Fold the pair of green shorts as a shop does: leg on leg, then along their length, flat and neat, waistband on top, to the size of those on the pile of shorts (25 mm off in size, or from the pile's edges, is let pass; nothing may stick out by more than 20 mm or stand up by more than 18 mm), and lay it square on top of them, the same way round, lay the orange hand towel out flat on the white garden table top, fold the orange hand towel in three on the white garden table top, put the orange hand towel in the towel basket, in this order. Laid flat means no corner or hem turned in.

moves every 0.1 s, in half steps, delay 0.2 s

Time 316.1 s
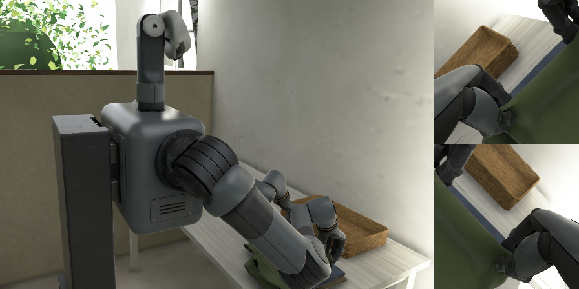C515 R592656506494600495576508565003t518534624i524553626m506553626r487549620e543601409 L571656542493600497405492469003t516463623i524443626m506444626r487449622e467587560

hold
hold
hold
hold
hold
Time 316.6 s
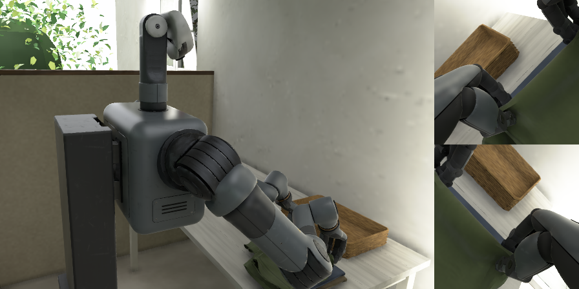C515 R594658507493600495576509565003t518534624i524553626m506553626r487549620e543601410 L573658543492600497405491469003t516463623i524443626m506444626r487449622e468586560

hold
L502504502
hold
hold
hold
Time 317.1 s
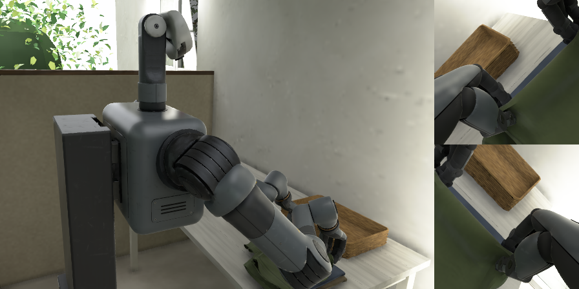C515 R594658507493600495576509565003t518534624i524553626m506553626r487549620e543601410 L573658543492600497405491469003t516463623i524443626m506444626r487449622e468586560

hold
hold
hold
R502506504 L502504504500500502500
R507510509498500502500 L507510509
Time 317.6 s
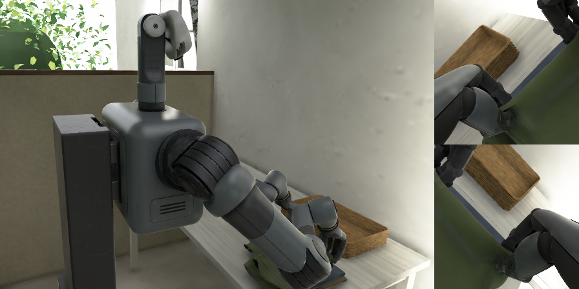C515 R594658507493600495576509565003t518534624i524553626m506553626r487549620e543601410 L573658543492600497405491469003t516463623i524443626m506444626r487449622e468586560

R511512513496500504500 L511514513498500504500
R513514515 L513516515498498504500
R513518515496498502500 L513516513498498504500
R513518513496498502500 L511518511498500504500
R513516511496500504500 L513518511500500504500
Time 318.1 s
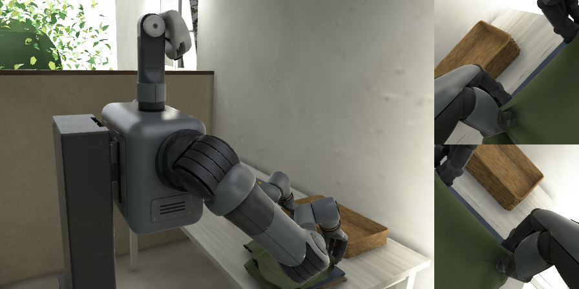C515 R596661509491599492575512565003t518534624i524553626m506553626r487549620e544600415 L575661546489599496406488468003t516463623i524443626m506444626r487449622e471586558

R513518509 L515518511500500504500
R513520509498500502500 L515518509498500504500
R513518509496500502500 L513518507498500504500
R513516507496500502500 L513516507498500504500
R510514503498500502500 L511516505
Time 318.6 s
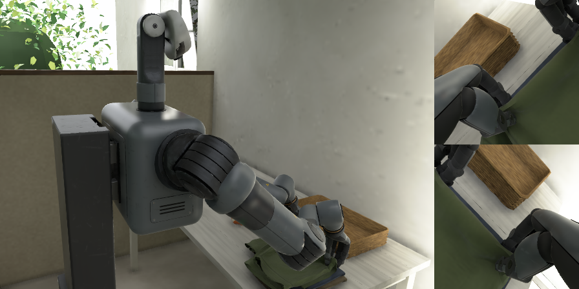C515 R599665512488599489575516564003t518534624i524553626m506553626r487549620e544597423 L579665548485599495406484469003t516463623i524443626m506444626r487449622e477587554

R506512501 L506510503500500502500
hold
hold
L502506502
hold
hold
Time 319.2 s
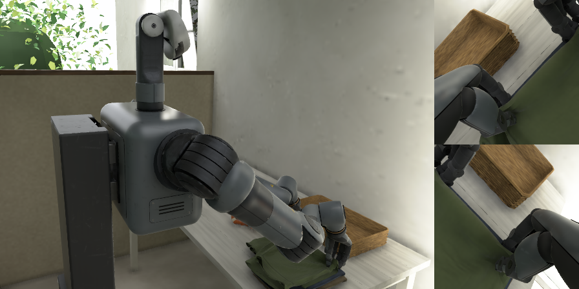C515 R601667513486598488575518564003t518534624i524553626m506553626r487549620e544596428 L580667549483598494407482469003t516463623i524443626m506444626r487449622e480587551

R504504500500500500500 L504500502
R506500499 L504498502
R506498499 L506496501
R506498501500500500500 L506496501
R508500501 L506496501500498502500
R508500503498500502500 L508500503
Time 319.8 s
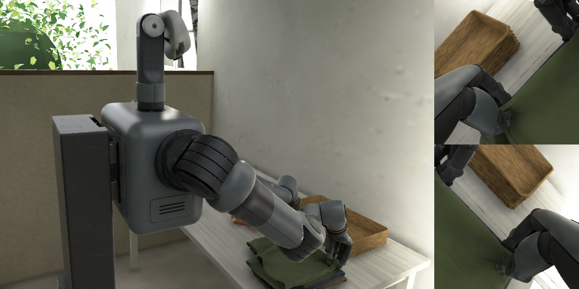C515 R601666513486598488575519564003t518534624i524553626m506553626r487549620e544595427 L581666549483598494407482469003t516463623i524443626m506444626r487449622e481586551

R511502505 L511502505498500502500
R511502505 L511502505
R511502505 L509502505
R508502503 L509502505500500502500
R504504504 L506506503
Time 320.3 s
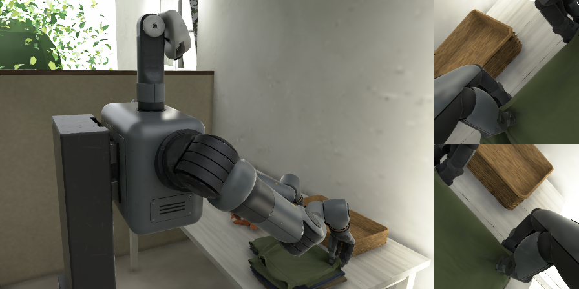C515 R604666514484598487574520564003t518534624i524553626m506553626r487549620e545593431 L583666550481598493407480468003t516463623i524443626m506444626r487449622e483586549

R504508504500500500500 L504508502
hold
hold
hold
hold
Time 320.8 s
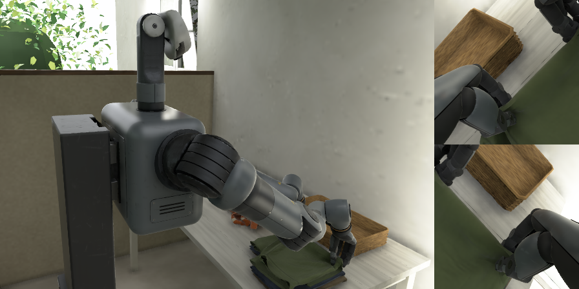C515 R605666515484598487574520564003t518534624i524553626m506553626r487549620e544592434 L584666551480598493407479468003t516463623i524443626m506444626r487449622e485585547

hold
L502504502
L502506502
hold
hold
hold
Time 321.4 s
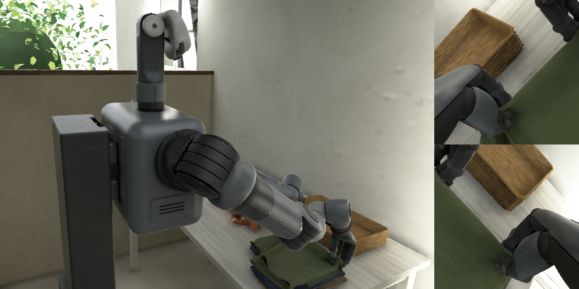C515 R605666515484598487574520564003t518534624i524553626m506553626r487549620e544592434 L584667551480598493407479468003t516463623i524443626m506444626r487449622e486585547

Rt504536483i498478490m500488493r500499499 L502500502t505467484i498523490m500512494r500501499
R504502502t501516494i500495497m500502497r499509501 L504500502t502487494i500506496m500499497r499492500
R506500503t499492500i501515500m500515499r498521502 L504500504t501511500i502484500m500484499r498482500
Rt499483500i502520499m500519499r498524501 L504498504500500498500t500520501i502482499m500481499r498479499
R504498504t499480500i502520499m500516499r498519499 L504498502t500523501i502481498m500483499r498483499
R504498504t500485499i501514498m500512499r499509499 L504498502t500515501i501490499m500491500r499490499
R502498504t500495500i500505500m500505500 Lt500504500i500497500m500498500
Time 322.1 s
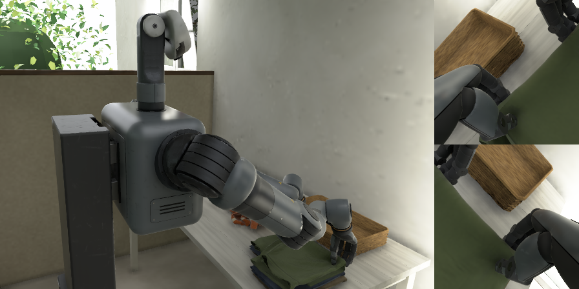C515 R606666515484598487574520564020t517529624i525565626m506566625r486567622e544592435 L585666552481598493407480468022t517470623i525432626m506431625r486433622e486585547

R502498502t500501500 L502498500
R502498502i500499500 L504498502502502498500
R504500502500500498500 L504498502i500501500
R504500502i500499500 L502498502
R504498502 L502498502
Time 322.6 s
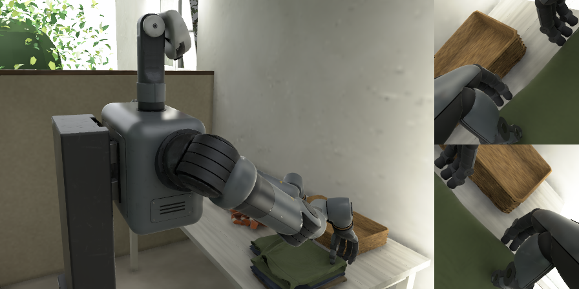C515 R607665516484598487574520564043t517517623i526577625m506577625r485577621e544591436 L586665552482598494407481469043t517483624i526423625m506423625r485424621e486585547

L502500502
hold
hold
hold
hold
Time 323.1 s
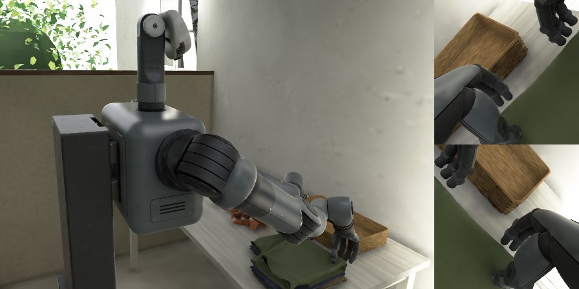C515 R607665516485598487575520564042t517517623i526576625m506577625r485577621e544590437 L587664552482598494407481469043t517483624i526424625m506423625r485424621e487584546

hold
L498500498
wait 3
R498482500504500498500 L500482500500500496500
R498462500506500495500 L502462502501500494500
R498456498507500493500 L498456502503498492500e479484532
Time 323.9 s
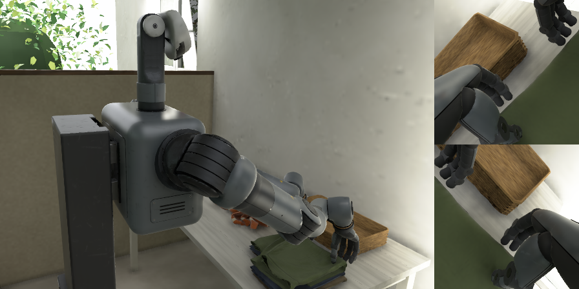C515 R607664516485598487575519564042t517517623i526576625m506577625r485577621e544590437 L587664552482598494407481469043t517483624i526424625m506423625r485424621e487584547

R496458496507500491500 L494458499503498490500
R489462485509500491500 L480462502503500488500
R483464471511500489500 L464464503505500485500
R476466456511500489500e500522412 L448466503505500485500
R467470447511500489500e493520406 L438470500505500485500
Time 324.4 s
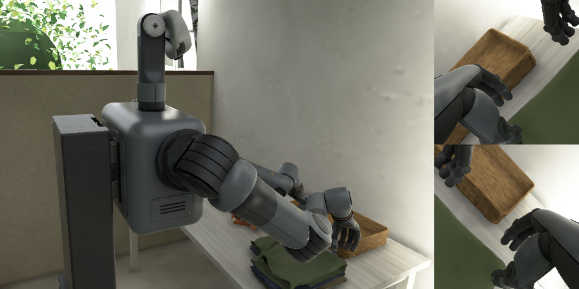C515 R606652514493600495576508565042t517518623i526576625m506577625r485577621e547593424 L584652553492600497406492468043t517483624i526424625m506423625r485423621e479582556

R465476445509500489500 L436476498505500485500
R465484447507500491500 L440484498503500488500
R465490451507500493500 L442490499501500492500
R465492453505500493500 L442492497501500494500
R465492453504500496500 L441494495501500494500
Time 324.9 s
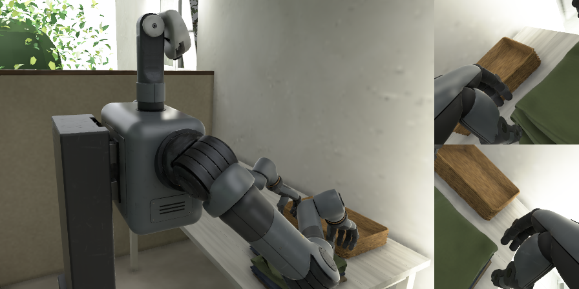C515 R598645501504600504576494565042t517518623i526576625m506577625r485577621e544599401 L569645553506600502406506468043t517483624i526424625m506423625r485423621e458582566

R463492453504500496500 L441494493501500494500e441490514
R461494453506498495500 L441494493501500494500e441486512
R461496453506498495500 L439496494503500494500e440488508
R464496455504500496500 L441496491503500494500
R464498455504500496500 L443498489501500494500
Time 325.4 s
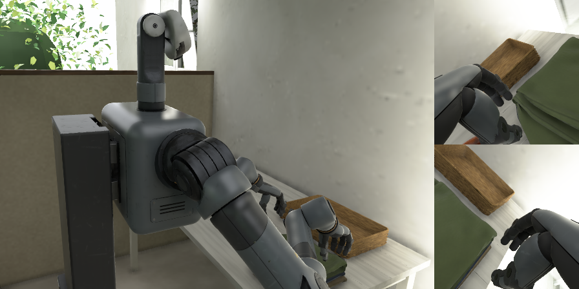C515 R589642488510599509575486565042t517518623i526576625m506577625r485577621e536602383 L553642551512599504406513468043t517483624i526424625m506423625r485423621e441580570

R462498457504500496500 L445498491501500494500
R462500459504500496500 L447500491501500494500
R464500463504500496500 L451500491502500496500
R469502467e472490460 L455502490502500496500
R482502482502500498500e486492477 L473502494
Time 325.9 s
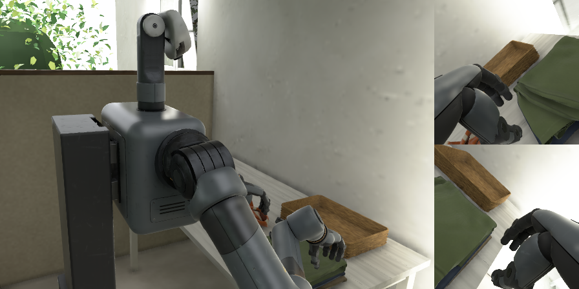C515 R578641476515598513574480564042t517518623i526576625m506577625r485577621e526601369 L537641548519598506407520468043t517483624i526424625m506424625r485423621e425578570

R495504494
hold
hold
L500504500
hold
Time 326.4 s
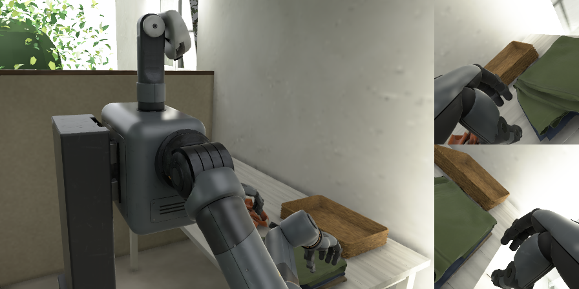C515 R575641472516598514574478564042t517518623i526576625m506577625r485577621e522600363 L533641547520598507408521468043t517483624i526424625m506424625r485423621e419576569

R509500513498502502500 L505502485498500502500
R530502539497502506500 L519504462497498506500
R546506558495504511500 L531506445495496509500e552532497
R550510566495504511500 L537508440493496511500e560536492
R551510568495504511500 L534510439493496511500e561540486
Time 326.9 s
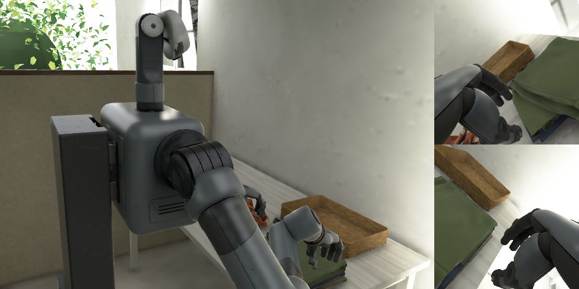C515 R579641478513598512575482563042t517518623i526576625m506577625r485577621e526601368 L535641542517598505407518467043t517483624i526424625m506424625r485423621e422579569

R546510566493506513500 L530512437493496511500
R540510561493506513500 L524516439491494513500
R540514559495504513500 L523520444491494513500
R537520553495504513500 L521524448491496513500
R533524547495506513500 L520526454491496511500
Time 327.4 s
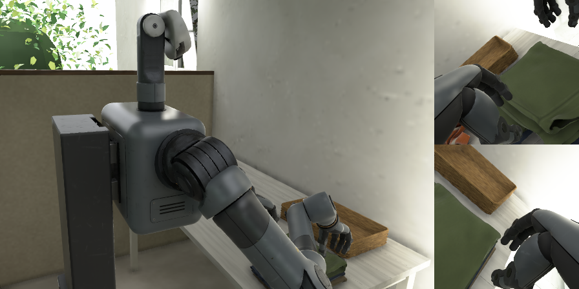C515 R591644496501600506580495560042t517518623i526576625m506577625r485577621e539602391 L543645525506600498408505461043t517483624i526424625m506424625r485423621e439589565

R526524542493506513500 L512528461491494511500
R519524534493506511500 L507528467493494513500
R513530527497504508500 L504532474495496511500
R508538521498502504500 L500538478496498504500e513512487
R505546516 L497544484
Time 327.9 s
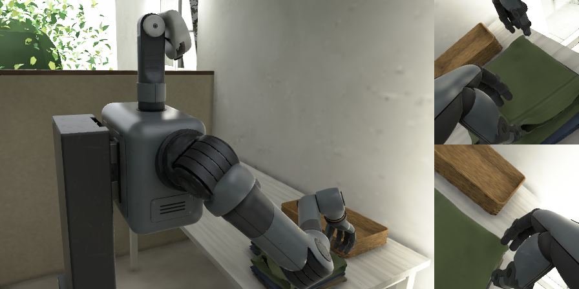C515 R598650507489599500582509556042t517518623i526576625m506577625r485577621e544600410 L547652514495599490410491457043t517483624i526424625m506424625r485423621e450597558

R501552512500500500500 L497546486
R501542508 L495538492
R500522502
hold
L500500498
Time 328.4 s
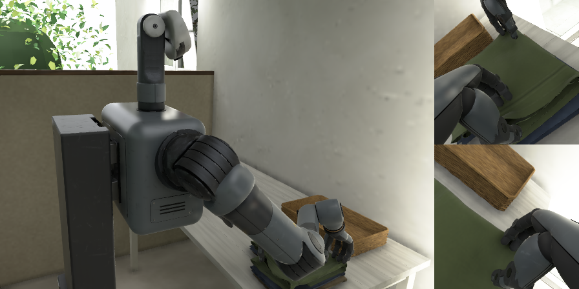C515 R599662511487599500582511556042t517518623i526576625m506577625r485577621e542600418 L546662510494599489410490457043t517483624i526424625m506424625r485423621e451601554

hold
L500502500
L498504500
R500504500 L494504497
R500506500 L489506493
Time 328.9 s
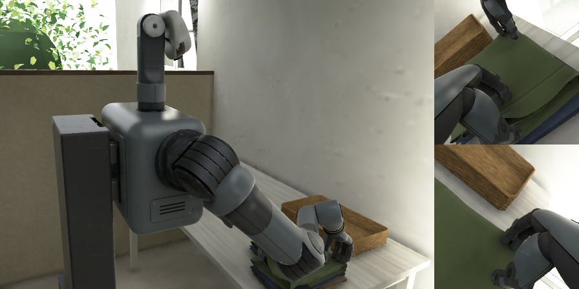C515 R599662511487599500582511556042t517518623i526576625m506577625r485577621e542601418 L546662510494599489410490457043t517483624i526424625m506424625r485423621e451601554

R500506500 L487506493498498502500
R502506500 L487506493
R502508500 L487508493
R500508500 L487508491
R498506500 L487506491
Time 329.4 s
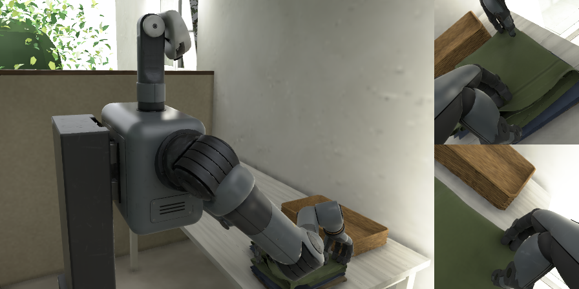C515 R599663511487599500582511556042t517518623i526576625m506577625r485577621e542601418 L543663508493599488411489456043t517483624i526424625m506424625r485423621e450602554

R498506500 L487506493
R500506500m500499500 L489508493
R500506500 L491506495r500501500
hold
hold
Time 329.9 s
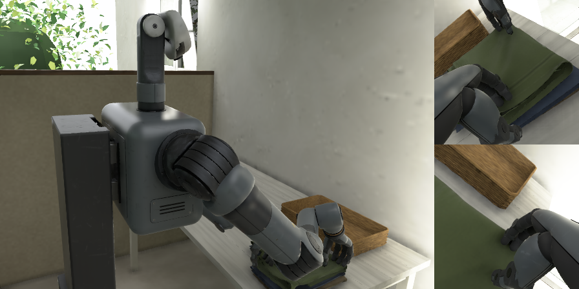C515 R599664511487599500582511556042t517518623i526576625m506576625r485577621e542601419 L540665506493599488411489456043t517483624i526424625m506423625r485423621e447603553

hold
hold
Lr500502500
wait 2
R500504500 L500504498
Rm500500499 L500506498
R498504500
L498506500
R500504500 L498506500
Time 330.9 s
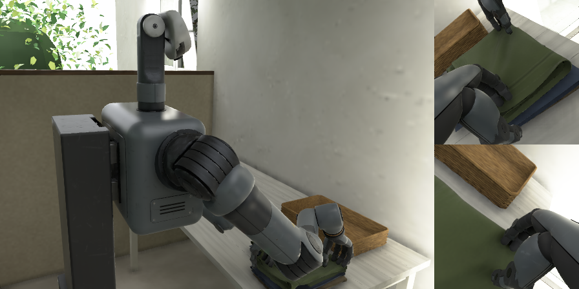C515 R599664511487599500582510556042t517518623i526576625m506576624r485576621e542601419 L540665506493599488411489456043t517483624i526424625m506423625r485424621e447603553

R500504500 L500506500
Rm500501501
R500506500 L500504500r500502499
L498504500
L498506498
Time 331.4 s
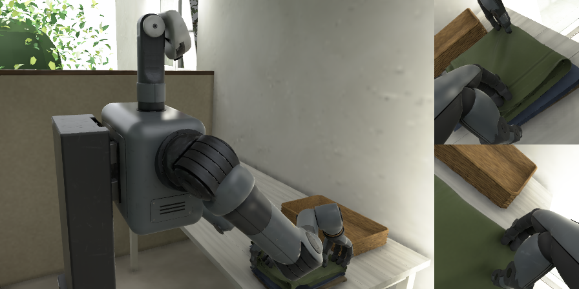C515 R599665511487599500582510556042t517518623i526576625m506576624r485577621e542601419 L540666506493599488411489456043t517483624i526424625m506424625r485424621e447603553

Rr500499500 Lr500501500
R498504500 L500504500
hold
Lr500501500
Rm500500501
hold
L500504500
R500504500r500501500
Ri500500499m500500499
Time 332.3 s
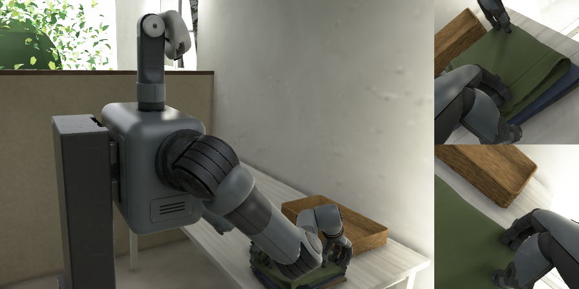C515 R599665511488599500582510556042t517518623i526576625m506576625r485576621e541601419 L540667506493599488411489456043t517483624i526424625m506424625r485424621e447603552

L500504500
R500504500 Lr500500501
hold
R500504500 L500504500
Lm500501500r500501500
R498504498i500501501 L498504498r500501499
Rm500500501
R498504496i500500501 L498504496
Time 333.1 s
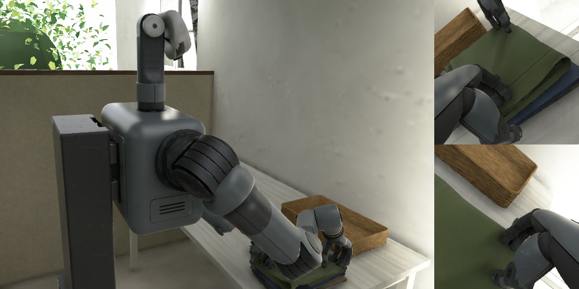C515 R599665511488599500582510556042t517518623i526576624m506576624r485576621e541601419 L540667506493599489411489456042t517483624i526424625m506424625r485424622e447604552

R495504494 L498504496
R495506494 L498504496500500500500
R495506494m500499500 L498504496
R495504494i500499500 L498504496
R497504494 L498504496
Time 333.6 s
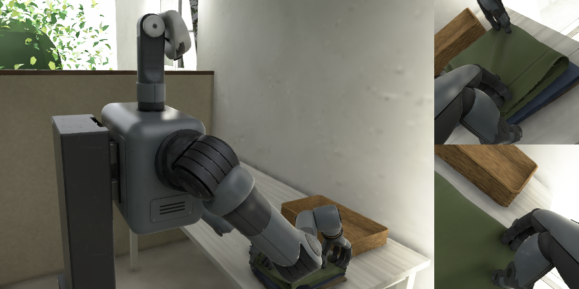C515 R598666510488599500582510556042t517518623i526577625m506577625r485576621e541602418 L539667505494599489411489456042t517483624i526424625m506424625r485424621e447604552

R497504494
hold
hold
Ri500499499m500499499 Lm500499500
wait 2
R500500500 L500502498
R500482500 L500492498m500501500r500501500
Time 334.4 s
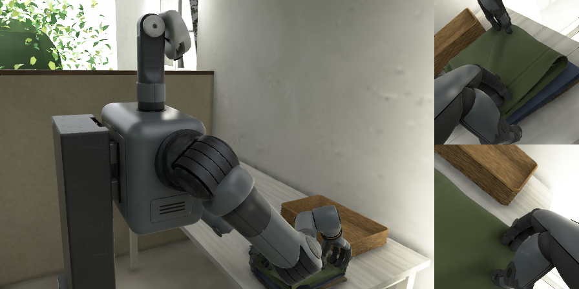C515 R597666509488599500582510556041t517518623i526575624m506575624r485576621e541602416 L539667505494599489411489456043t517483624i526424625m506424624r485424621e447604552

R500462500i500501500 L500482500
R500456500 L500476500m500501500
R500458500m500501500 L500472500
R495466494502500496500 L500474500r500499500
R489474487503498492500 L500476500
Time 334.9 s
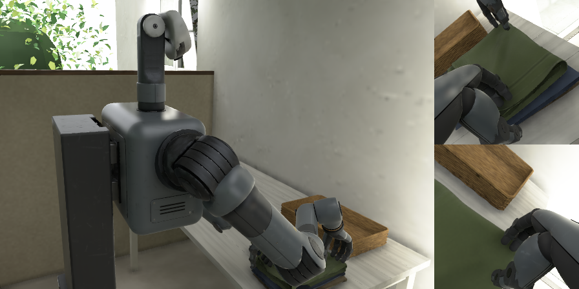C515 R597658509488599500582510556041t517517623i526576624m506575624r485576621e542601415 L539663504493599489411489456042t517483624i526424625m506424624r485424621e447604552

R479478474503496492500 L498476500504502498500
R472480460501496492500 L496476502506502495500
R463482451501496492500 L494478505505502493500
R457484444503496492500 L491480507505502493500
R452486442503496490500e475506422 L487480509505502493500
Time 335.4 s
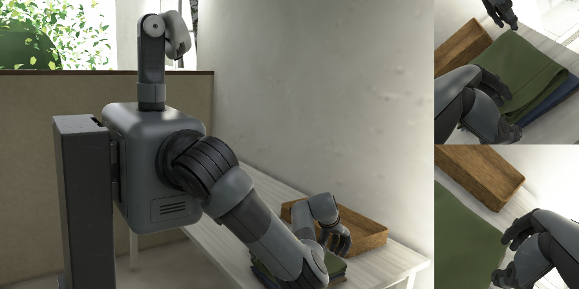C515 R593650502495600502582503558042t517517623i526576624m506576624r485576621e541603405 L538656505496600491410492457042t517483624i526424625m506424624r485424621e446602554

R448488443501496490500e473502426 L485480511505502493500
R449490449501496492500e470502433 L481482516503502494500
R450492455503496492500e468502441 L480484518503502494500e476480520
R450494460503498494500 L478484520506502495500
R450496464502500496500 L476484522506502495500
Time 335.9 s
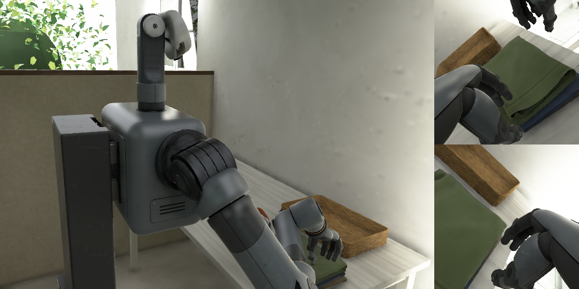C515 R580646487505600505579493561042t517517623i526576624m506576624r485576621e533605385 L534650508502600496409500458042t517483624i526424625m506424624r485424621e441600557

R453496466502500496500 L474486525505502493500
R453496468504500496500 L472490525505502493500
R451496472504500498500 L472492525506502495500
R451498474504500498500 L470492527504502496500
R454500476502500496500 L472494527503502494500
